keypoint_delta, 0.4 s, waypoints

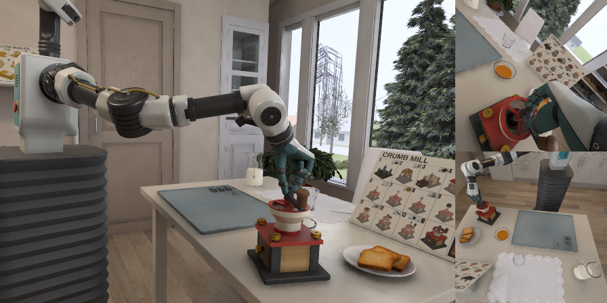R 161 183 778, 3 100 3, 75 -4 66, 14, tips 14 30 125, 24 59 125, 7 58 126, -10 43 56, -22 42 51. Base. Camera 1143, 0 12 99, 100 -3 0

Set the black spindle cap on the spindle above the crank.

R500500500487500487515499512t500492500i500510500m500513499r500499503l500499502 B500500500
